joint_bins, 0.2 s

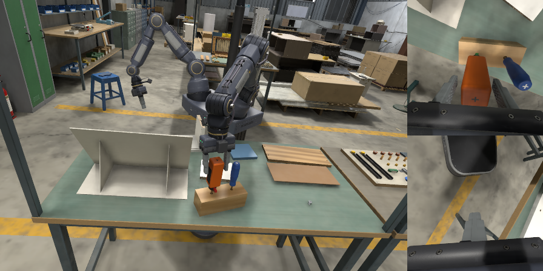R joints 32 34 -3 109 5 43 -38, 356 -324 75, -7 41 -91, 2 91 41, 0. L joints 16 38 -12 70 -22 57 54, 539 484 193, 6 18 -98, -94 35 1, 64. Torso joints 590. Base. Camera 1041 895 682, -62 -61 -49, -74 67 11

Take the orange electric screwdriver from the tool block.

128 128 128 128 128 128 128 0 130 135 127 132 128 117 130 148 128 128 128 128
